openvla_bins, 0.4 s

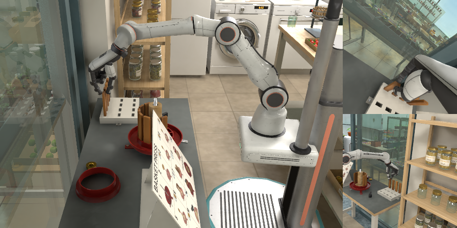R -307 -107 1626, 2 87 50, -100 4 -2, 5, tips 21 47 176, 22 84 179, 9 62 106, -14 57 94, -31 55 84. Base. Camera 870, 2 -87 -49

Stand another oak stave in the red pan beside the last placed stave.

128 136 132 128 128 128 0 128 130 128 129 124 128 128 128 128 128 128 128 128 128 128 128 128 128
